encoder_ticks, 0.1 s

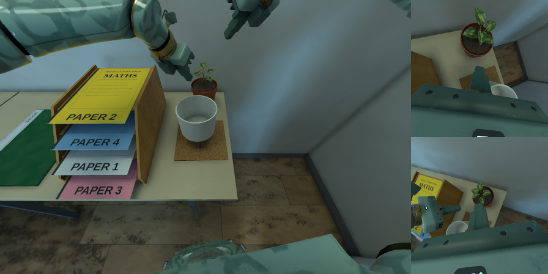R joints 129 41 -93 88 -105 76 9, 670 -161 320, 55 34 -76, 39 -91 -13, 0. L joints 122 13 -102 73 -94 64 3, 662 -30 204, 33 -42 -85, -64 -76 13, 0. Torso joints 191. Base. Head -10 53. Camera 208 -12 454, 60 -10 -80, -17 -99 0
3517,2512,986,3050,848,2908,2145,0,3432,2199,886,2879,980,2780,2085,0,191,0,0,2048,1938,2649

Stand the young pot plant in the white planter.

3437,2498,995,2966,873,2852,2107,0,3451,2164,851,2864,895,2756,2359,0,191,0,0,2048,1938,2648
